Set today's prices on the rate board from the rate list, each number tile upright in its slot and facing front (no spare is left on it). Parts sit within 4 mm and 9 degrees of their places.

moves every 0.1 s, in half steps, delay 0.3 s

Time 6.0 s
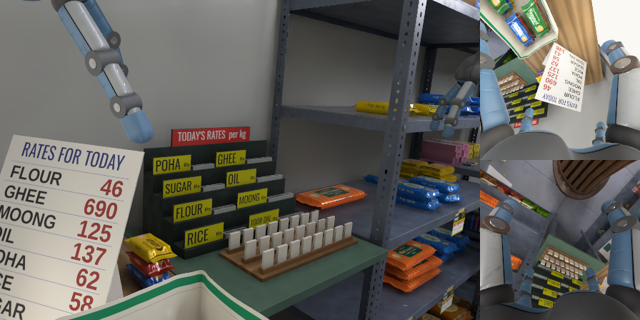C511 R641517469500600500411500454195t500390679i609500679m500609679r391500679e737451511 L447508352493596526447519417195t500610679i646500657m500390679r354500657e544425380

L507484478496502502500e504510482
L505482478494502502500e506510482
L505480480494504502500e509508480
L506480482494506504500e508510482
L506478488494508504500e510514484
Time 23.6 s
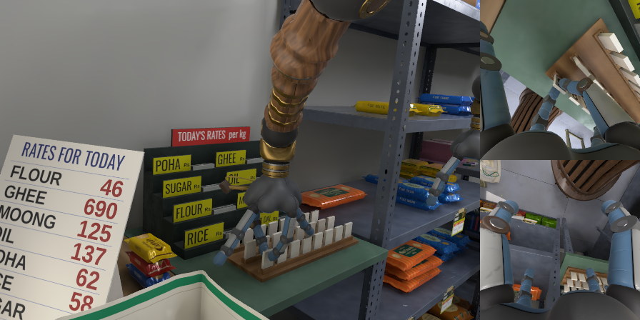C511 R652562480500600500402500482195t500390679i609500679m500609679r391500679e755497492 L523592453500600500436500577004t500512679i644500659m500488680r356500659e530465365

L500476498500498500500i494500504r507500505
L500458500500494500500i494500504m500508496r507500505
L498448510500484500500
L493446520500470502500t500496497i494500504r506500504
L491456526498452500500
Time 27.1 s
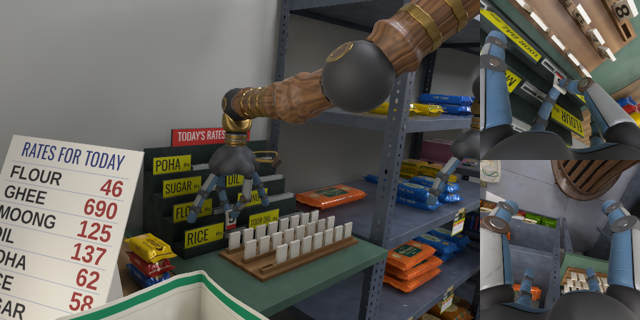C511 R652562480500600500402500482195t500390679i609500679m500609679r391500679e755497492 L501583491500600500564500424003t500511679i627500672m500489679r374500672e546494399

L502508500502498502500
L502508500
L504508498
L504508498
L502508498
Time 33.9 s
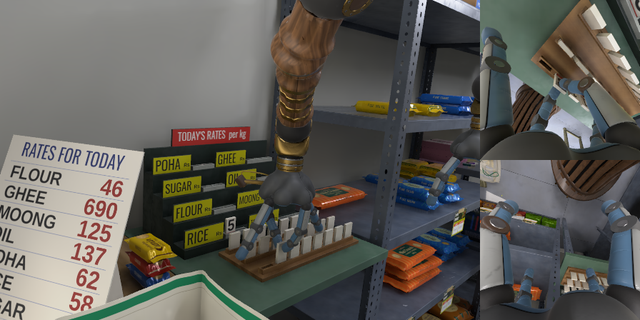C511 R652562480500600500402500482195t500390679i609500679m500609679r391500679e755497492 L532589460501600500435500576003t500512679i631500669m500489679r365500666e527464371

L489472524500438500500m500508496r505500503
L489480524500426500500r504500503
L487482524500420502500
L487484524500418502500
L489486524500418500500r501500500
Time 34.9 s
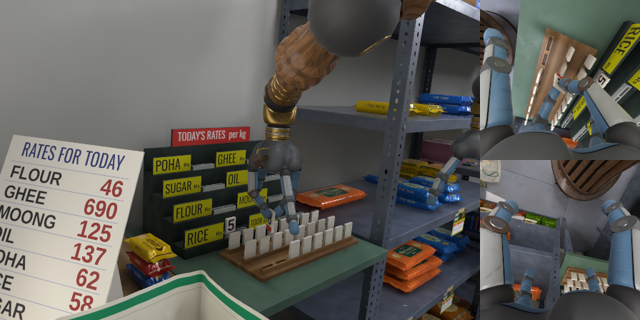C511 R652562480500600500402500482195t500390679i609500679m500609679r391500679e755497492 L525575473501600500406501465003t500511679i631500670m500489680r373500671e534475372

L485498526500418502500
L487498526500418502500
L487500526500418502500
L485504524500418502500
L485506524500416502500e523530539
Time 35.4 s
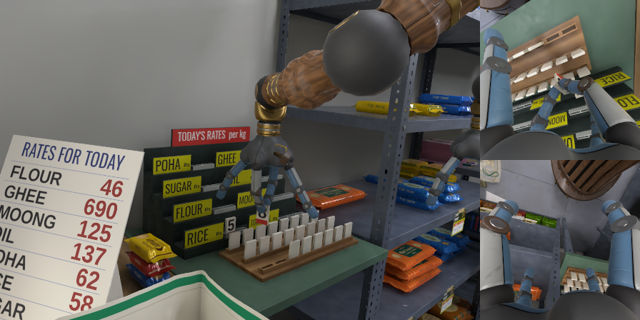C511 R652562480500600500402500482195t500390679i609500679m500609679r391500679e755497492 L520574480501600500460500408003t500511679i631500670m500489680r375500672e541487378

L483508526500418502500e521524543
L481512530500422502500e519522547
L475522537500436502500e510512558
L469532545500454502500e502500566
L471532539502474502500e496492558
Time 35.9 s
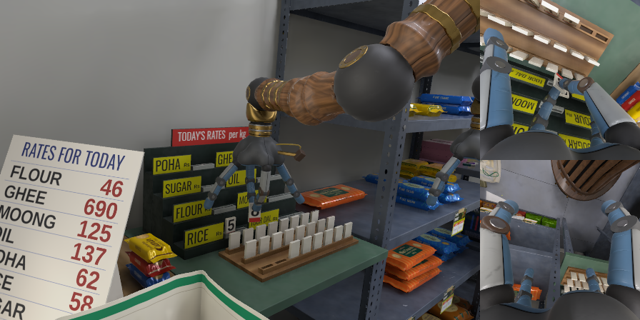C511 R652562480500600500402500482195t500390679i609500679m500609679r391500679e755497492 L515576488501600500537500407003t500511679i631500670m500489680r375500672e548496388

L479526527502488502500
L490512512502496504500
L498500502
hold
hold
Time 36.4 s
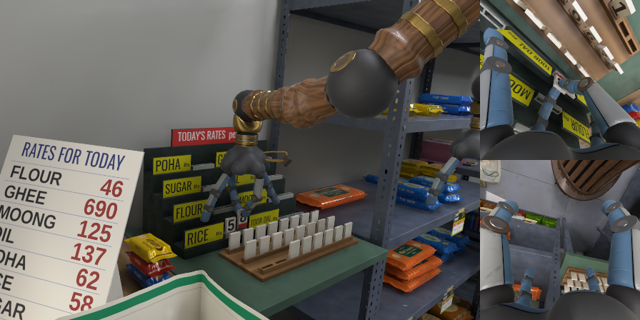C511 R652562480500600500402500482195t500390679i609500679m500609679r391500679e755496492 L508585497501600499565499424003t500511679i631500670m500489680r375500672e549496402

hold
hold
hold
L502496500
hold
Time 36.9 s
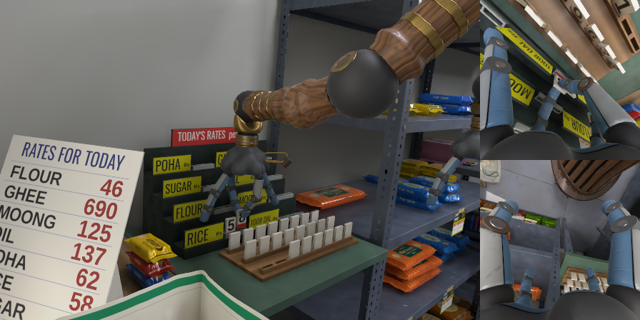C511 R652562480500600500402500482195t500390679i609500679m500609679r391500679e755496492 L508584498500600500564500424003t500511679i631500670m500489680r375500672e549496403

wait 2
L504500498
L504502498
L502504498502500500500
L502506498
L502508496
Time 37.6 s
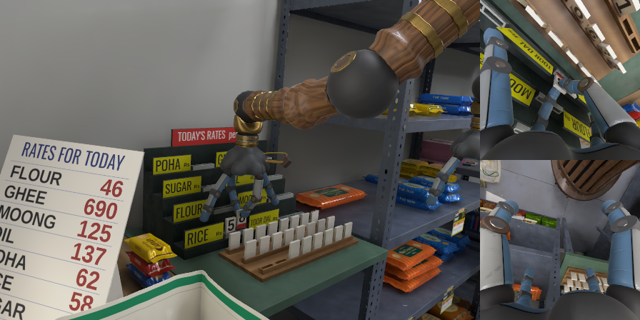C511 R652562480500600500402500482195t500390679i609500679m500609679r391500679e755496492 L508585498500600500564500423003t500511679i631500670m500489680r375500672e549496403

L504508496
L504506498
hold
L502498498
L502498498
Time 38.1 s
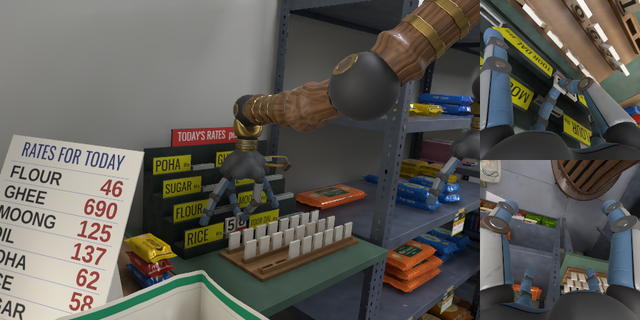C511 R652562480500600500402500482195t500390679i609500679m500609679r391500679e755496492 L508587498500600501564501424003t500511679i631500670m500489680r375500672e550497403

hold
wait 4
L502498496t500498499i502500498m500504498
Lt500499500i501500500m500501500
Lt500501500m500499500
Lt500502500i502500499m500498500
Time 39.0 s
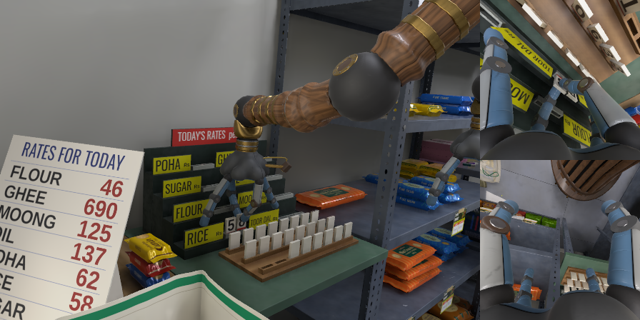C511 R652562480500600500402500482195t500390679i609500679m500609679r391500679e755496492 L508588498500600501564501424003t500511679i631500670m500489680r374500672e550497403

Lt500502499m500498499
Lt500503499m500497499
Lt500502500m500497500
Lt500501500
L504484498500502500500t500502500i505500497m500496500r494500497
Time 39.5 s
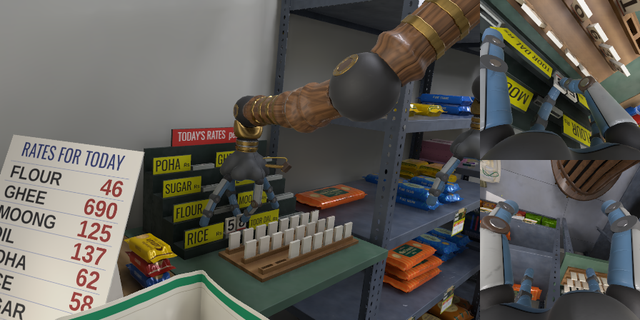C511 R652562480500600500402500482195t500390679i609500679m500609679r391500679e755496492 L508588497500600501564501423007t500514679i631500670m500487680r374500672e550497403

L504464498500506500500t500502500i510500493r489500493
L510450492500520500500r485500490
L524450487500540500500i510500492m500499500r487500490e481486475
L533460481500556500500i507500494r490500492e479482471
L533472481498570500500i505500495e479480475
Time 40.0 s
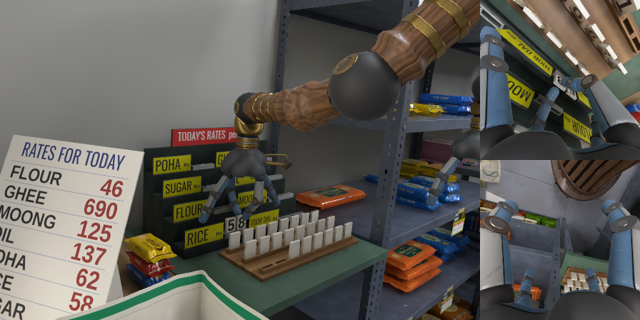C511 R652562480500600500402500482195t500390679i609500679m500609679r391500679e755496492 L508584497499600501563501422014t500517679i635500667m500483679r369500669e550497402

L533484481498578498500i503500497e479478479
L533492481498582498500r498500499e477476479
L535494481498584500500e477472479
L535496481500584500500e476472481
L535498479500584498500e474470483
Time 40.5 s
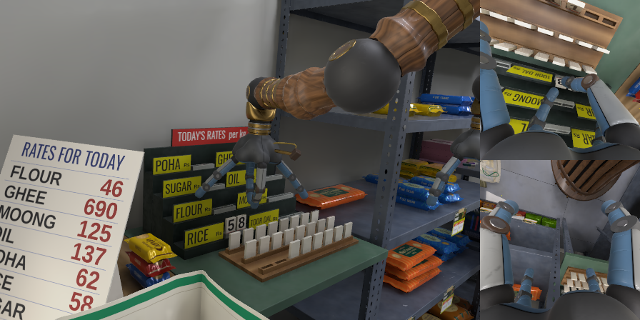C511 R652562480500600500402500482195t500390679i609500679m500609679r391500679e755497492 L516575493499600501512501401016t500518679i644500659m500482679r355500658e545493393

L535500481498584498500r498500498
L533500481498584500500
L533502481500582500500
L533504481500582498500
L535506481498584498500
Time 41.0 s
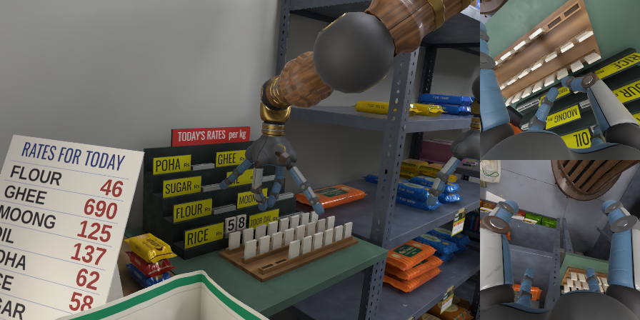C511 R652562480500600500402500482195t500390679i609500679m500609679r391500679e755497492 L525575488499600500436500423016t500518679i646500657m500482679r356500659e539485386

L535506481500584500500
L535506481500584500500
L533506481500584498500
L533508481500584498500
L539512479500578500500e478462515
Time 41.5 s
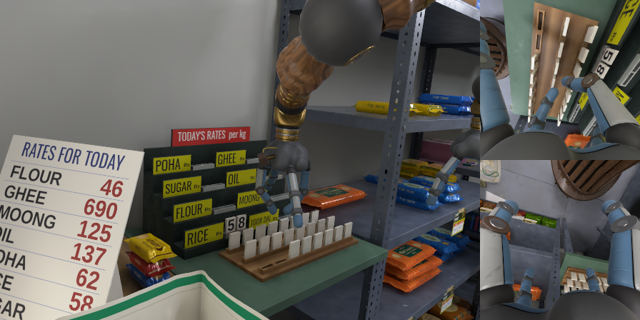C511 R652562480500600500402500482195t500390679i609500679m500609679r391500679e755497492 L533577484499600500400499493016t500518679i646500657m500482679r356500659e532476383

L547518475500570500500e484470514
L549524473500556500500e494488508
L545528475500534498500
L531522481500516498500
L514510490
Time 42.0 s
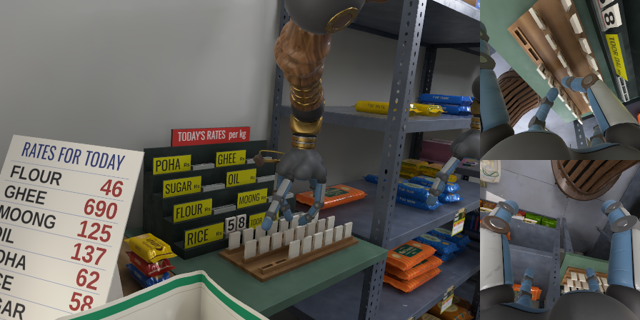C511 R652562480500600500402500482195t500390679i609500679m500609679r391500679e755496492 L543581478499600500424499564016t500518679i646500657m500482679r356500659e526466385

L504500496500500500500
L502498498
hold
L502506500
L502522500
L502530498t500498499i500500501m500503498r499500499
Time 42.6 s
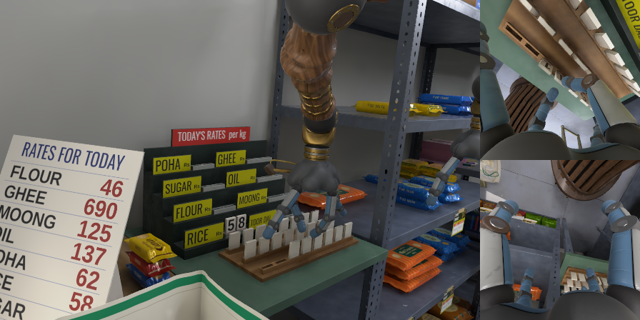C511 R652562480500600500402500482195t500390679i609500679m500609679r391500679e755496492 L550586474500600500436500577016t500518679i646500657m500482679r356500659e527467384

L502524498t500496498i494500505m500507497r502500501
L502514498500500502500t500495500i500500501m500505500r498500498
hold
Lt500497501m500502501
L502498498t500496500m500504500
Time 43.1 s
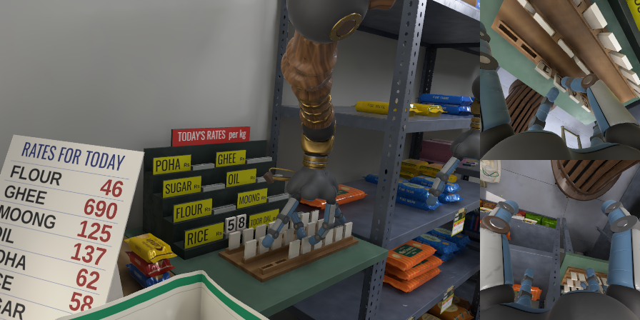C511 R652562480500600500402500482195t500390679i609500679m500609679r391500679e755496492 L550592475501600500436500576012t500516678i646500658m500484678r357500660e528470386

Lt500495500m500505500
Lt500498499m500503498
Lt500497497i497500502m500506495r501500501
Li494500505m500507495r504500503
L502498498t500494497i493500505m500509496r505500504
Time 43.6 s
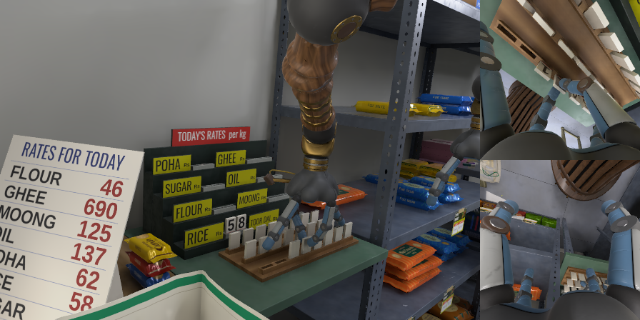C511 R652562480500600500402500482195t500390679i609500679m500609679r391500679e755496492 L550592475500600500436500576004t500511679i645500659m500488680r357500660e529470386

L502496498t500495498i497500503m500508497r505500504
L502484498r507500505
L502464498500498500500t500495498i501500499r507500505
L500444498498492500500
L500430498498482500500i498500501r506500504
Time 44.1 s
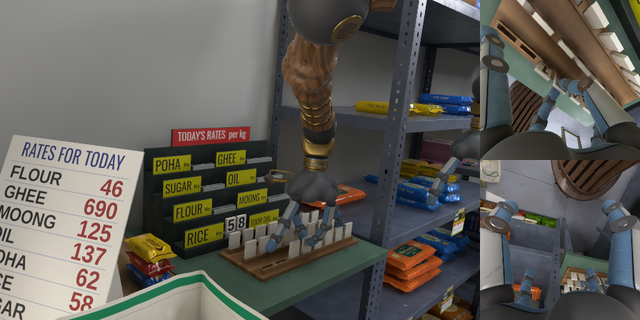C511 R652562480500600500402500482195t500390679i609500679m500609679r391500679e755496492 L550592475500600500436500577003t500511679i634500667m500489679r360500663e529470386

L504434508500466500500i496500502
L505452522500448500500
L507468532500434500500i495500503r503500502
L507478536500422500500i495500503e528554513
L505484538500416500500e534560517
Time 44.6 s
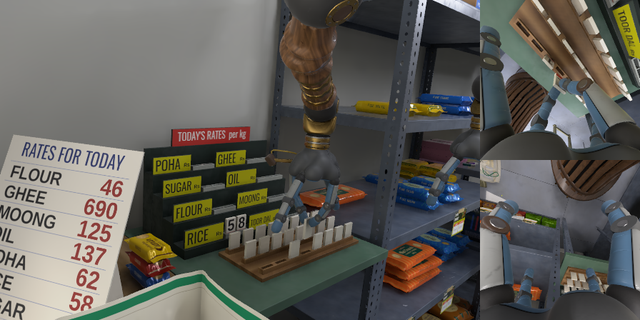C511 R652562480500600500402500482195t500390679i609500679m500609679r391500679e755496492 L550578475500600500425500566003t500511679i633500668m500489679r369500669e526465383

L505488538500414500500e535558521
L505490538500414500500e537556527
L505492538500416502500
L503494540500416502500
L503496540500414500500
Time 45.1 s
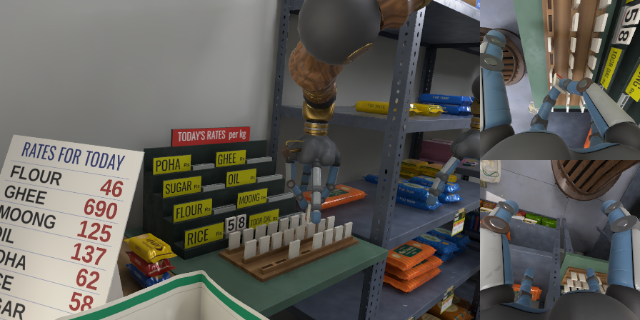C511 R652562480500600500402500482195t500390679i609500679m500609679r391500679e755497492 L550572485501600500400501498003t500511679i627500671m500489679r372500671e534478385

L501498540500414502500
L499500540500414502500
L499502540500414502500
L499504538500416502500
L499504538502416502500e539532543
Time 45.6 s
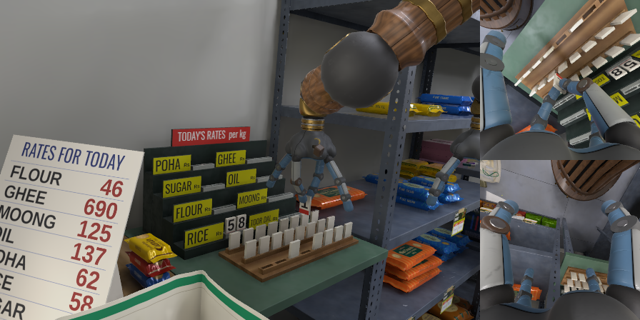C511 R652562480500600500402500482195t500390679i609500679m500609679r391500679e755497492 L550571497501600500434500425003t500511679i627500671m500489679r372500671e545493393

L497506538502414502500e537526543
L493510540500414502500e537522547
L491514544500416502500e533516551
L485524552502430502500e520506559
L476538561502450502500e506490568
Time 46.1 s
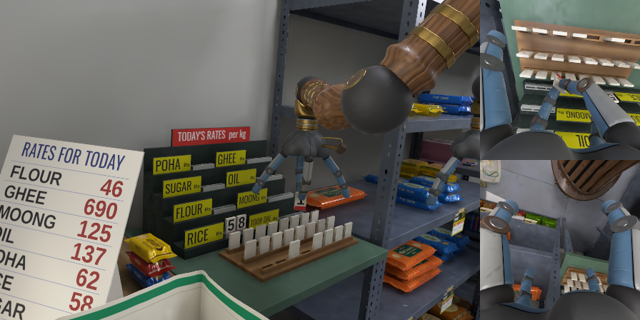C511 R652562480500600500402500482195t500390679i609500679m500609679r391500679e755497492 L549573508501600500510500400003t500511679i627500671m500489679r372500671e557503404

L472540559502470504500
L477534543502486504500
L485520524504494502500
L494504508
L500496500
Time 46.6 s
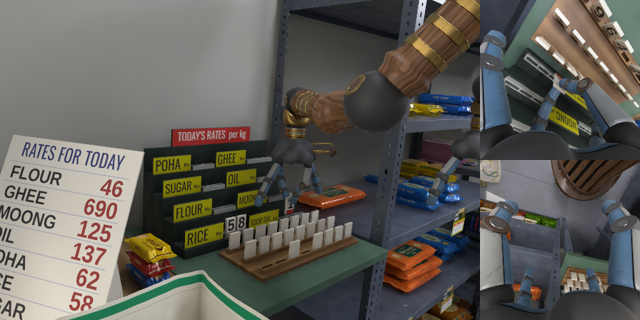C511 R652562480500600500402500482195t500390679i609500679m500609679r391500679e755497492 L544581522501600499563498422003t500511679i627500671m500489679r372500671e561503420

L502496500502502502500
hold
hold
L502500498
L502504498
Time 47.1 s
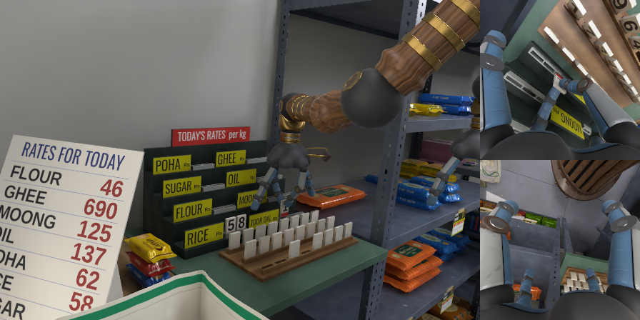C511 R652562479500600500402500482195t500390679i609500679m500609679r391500679e755497492 L542584526500600500565500424003t500511679i627500671m500489679r372500671e561502423

L502506498498500500500
L502508498
L502508498
L502506498
hold
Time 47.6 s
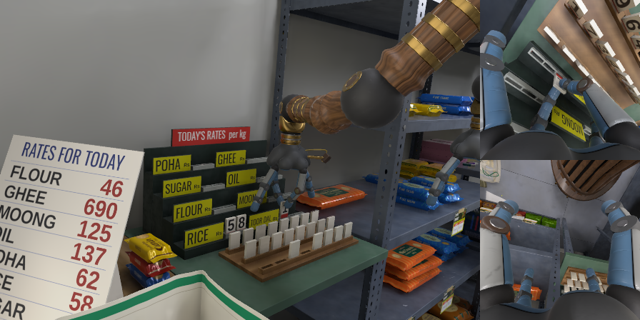C511 R652562480500600500402500482195t500390679i609500679m500609679r391500679e755497492 L542586526500600499565499424003t500511679i627500671m500489679r372500671e561502424

hold
hold
Lt500497499m500504498
Lt500499500m500501500
L502498498t500501500m500499500
Lt500502500m500498500
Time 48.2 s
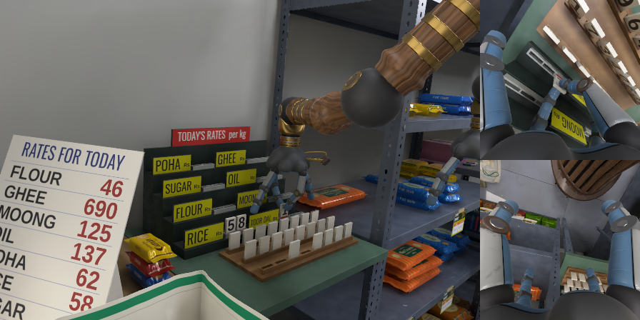C511 R652562480500600500402500482195t500390679i609500679m500609679r391500679e755497492 L541587526500600499565499424003t500511679i627500671m500489679r372500671e562502425

Lt500503499m500498499
Lt500503499m500497499
Li504500497r496500497
Li511500493r489500492
L502486498t500503500i513500491m500497500r486500490
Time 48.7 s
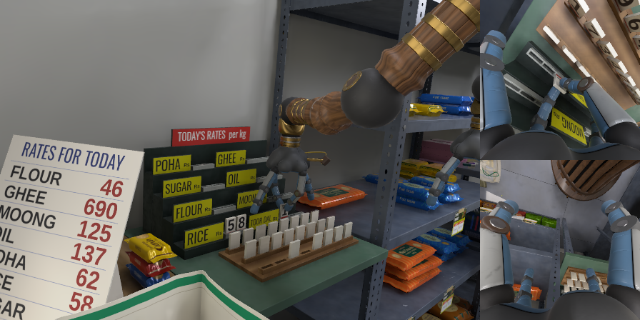C511 R652562480500600500402500482195t500390679i609500679m500609679r391500679e755497492 L541587526500600499565499424007t500513680i627500671m500486680r372500671e562502425

L504464498i512500492r487500490
L508438496500502500500i509500493r492500493
L514418492500506500500i506500495r495500496e480488491
L520416491500516500500i503500497e476484491
L522432489500528498500i504500497r498500499e478484493
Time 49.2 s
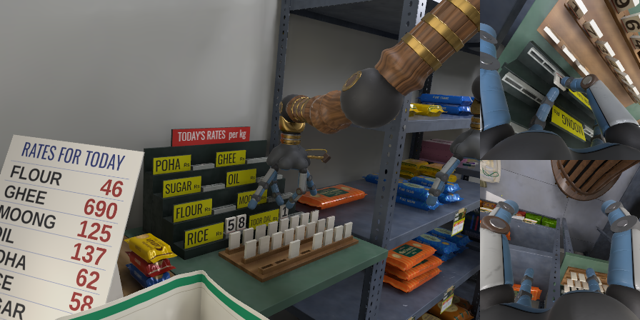C511 R652562480500600500402500482195t500390679i609500679m500609679r391500679e755497492 L542584526500600499565499424014t500517679i639500663m500483679r359500662e561502424

L524454491498546498500e478482497
L518470492498562500500i503500497e474478501
L518480492500574498500r499500499e470474499
L518482492500580498500e468472499
L522488491500582498500e470472499
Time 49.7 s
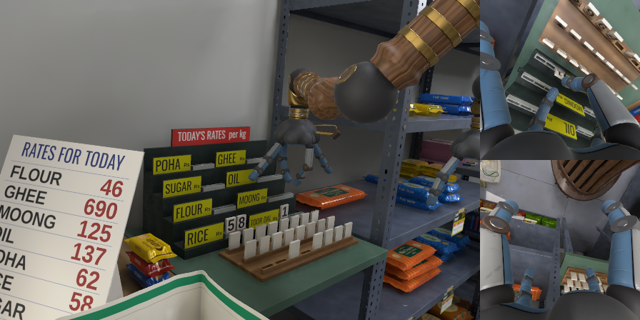C511 R652562480500600500402500482195t500390679i609500679m500609679r391500679e755497492 L546566524500600500546500411016t500518679i645500659m500482679r355500658e556499420

L524496489500582500500e472472501
L520504491500582500500
L518510490500582498500
L514514492500582498500
L512516494500582500500
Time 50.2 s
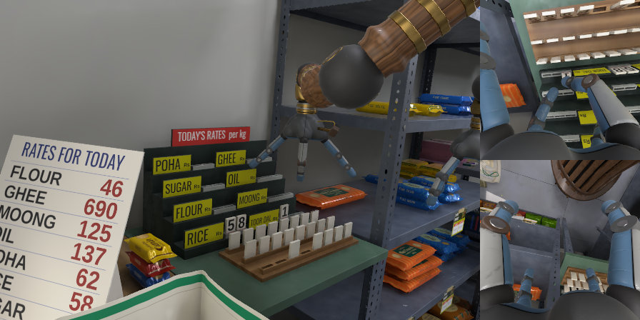C511 R652562480500600500402500482195t500390679i609500679m500609679r391500679e755497492 L551563522500600500473500404016t500518679i646500657m500482679r355500659e548492417

L512518496500582500500e476468513
L510520496500582500500
L508520496500582498500
L508518496500584498500
L506518496502586500500
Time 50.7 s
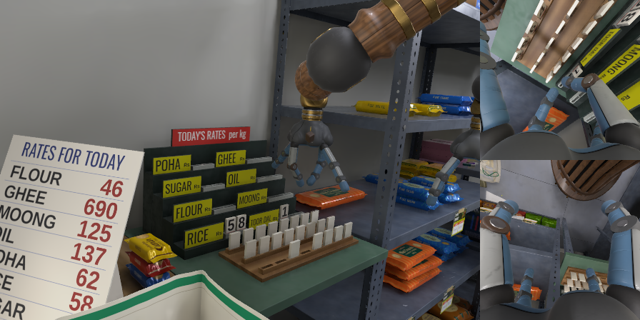C511 R652562480500600500402500482195t500390679i609500679m500609679r391500679e755497492 L555567521500600500412500452016t500518679i646500657m500482679r355500659e542485418

L506520496502588500500
L504526496500588500500e487472522
L504536496500584500500e491476526
L506544498502568500500e499490522
L504548498502544500500
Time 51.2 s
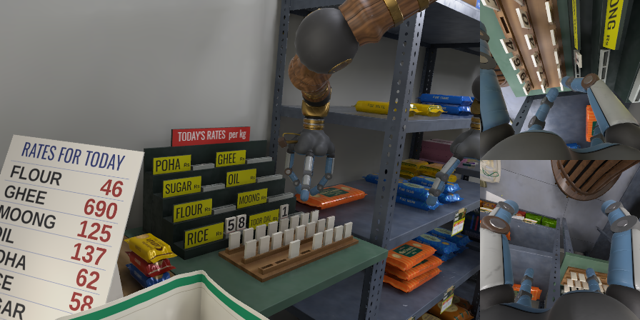C511 R652562480500600500402500482195t500390679i609500679m500609679r391500679e755497492 L556574520500600500405500532016t500518679i646500657m500482679r355500659e537478421

L504538496500522500500
L504516496500508500500
hold
hold
hold
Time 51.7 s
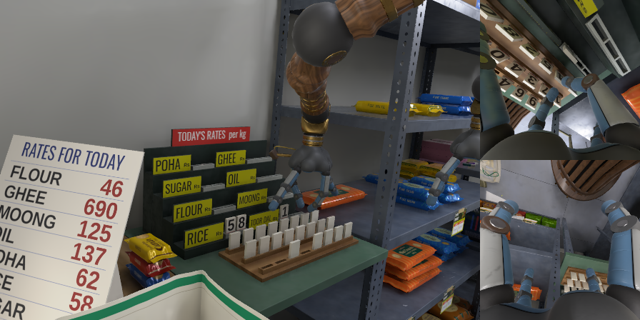C511 R652562480500600500402500482195t500390679i609500679m500609679r391500679e755497492 L557586520500600499435501576016t500518679i646500657m500482679r355500659e537476425

L502514500
L502528500
L502528498t500497499i497500502m500505498r500500499
L502520498502500500500t500498500i501500500m500502500r499500498
L504510498t500495500m500504500
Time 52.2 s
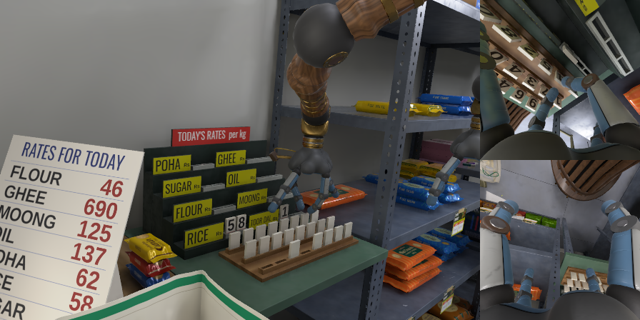C511 R652562480500600500402500482195t500390679i609500679m500609679r391500679e755497492 L557587520500600499436500577016t500518679i646500657m500482679r355500659e537476426

Li502500499m500503501
Lt500495500m500504500
Lt500495500m500505500
Lt500495500m500505500
Lt500499499m500504498
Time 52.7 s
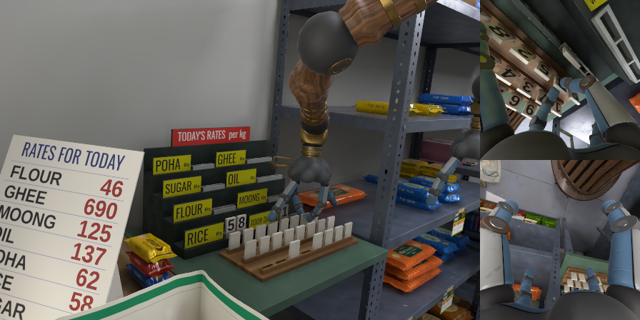C511 R652562480500600500402500482195t500390679i609500679m500609679r391500679e755497492 L557592520500600500436500577008t500513679i646500657m500486679r359500662e539479426

Lt500497497i496500503m500507495r498500498
Li493500506r501500501
Lt500493497i492500506m500508496r503500502
L502492498500498500500t500494498i492500506r502500502
L502474498500494500500i492500506r502500501
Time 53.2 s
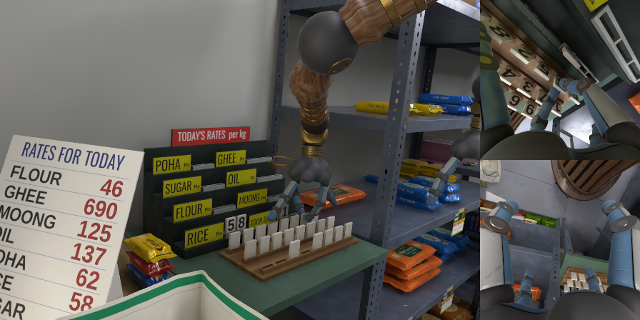C511 R652562480500600500402500482195t500390679i609500679m500609679r391500679e755497492 L557592520500600500436500577004t500511679i645500658m500488679r360500663e539479426

L502458498500490500500i492500506
L502452498500474500500i492500505m500509496r499500499
L502454498500456500500
L502462498500440500500i495500503
L502470498500428500500
